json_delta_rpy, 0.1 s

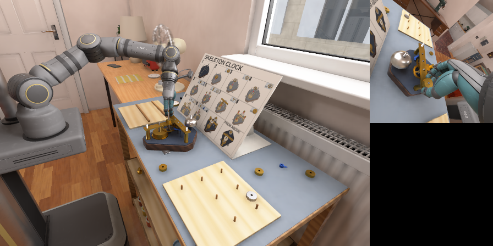R 496 -177 90, 0 0 -100, -62 -79 0, 22, tips 12 20 105, 20 55 105, 6 56 105. Base. Camera 222 -797 428, 42 76 -50, 88 -48 1

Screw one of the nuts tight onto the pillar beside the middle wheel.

{"arm": {"position": {"x": 0.0, "y": -0.2, "z": 0.3}, "rotation": {"roll": -0.3, "pitch": -0.2, "yaw": 10.3}, "grip": 0.35, "thumb": {"thumb_x": 0.1, "thumb_y": -1.3, "thumb_z": 0.0}, "middle": {"middle_x": 0.0, "middle_y": 1.3, "middle_z": -0.1}}}
